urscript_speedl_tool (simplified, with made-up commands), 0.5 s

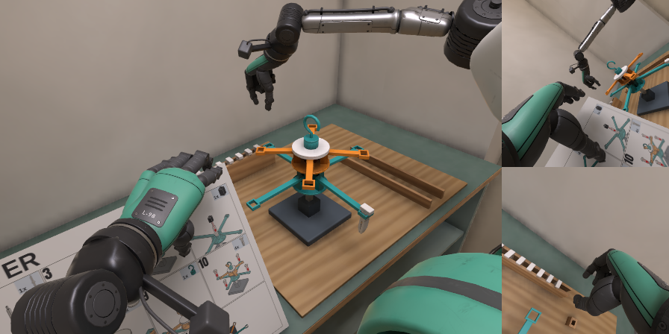R -4 340 767, 3 100 1, -59 1 81, 20, tips 15 22 125, 15 72 126, 6 43 74, -10 40 66, -21 39 60. L -100 298 334, 1 74 67, -38 62 -69, 96, tips 15 12 123, 21 -106 124, 4 -106 125, -13 -107 122, -28 -104 102. Base. Camera 565, -5 57 82, 100 9 0

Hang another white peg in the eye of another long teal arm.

right: speedl(in_tool([0.011, 0.043, 0.157, 0.00, 0.03, 0.01]), a=5)
right: rq_move(201)
right: set_thumb([0.000, 0.000, 0.000])
right: set_index([0.000, 0.000, 0.000])
right: set_middle([0.000, 0.000, 0.000])
right: set_ring([0.000, 0.000, 0.000])
right: set_little([0.000, 0.000, 0.000])
left: speedl(in_tool([0.000, 0.000, 0.000, 0.00, 0.00, 0.00]), a=5)
left: rq_move(0)
left: set_thumb([0.000, 0.000, 0.000])
left: set_index([0.000, 0.000, 0.000])
left: set_middle([0.000, 0.000, 0.000])
left: set_ring([0.000, 0.000, 0.000])
left: set_little([0.000, 0.000, 0.000])
set_base([0.000, 0.000, 0.000])
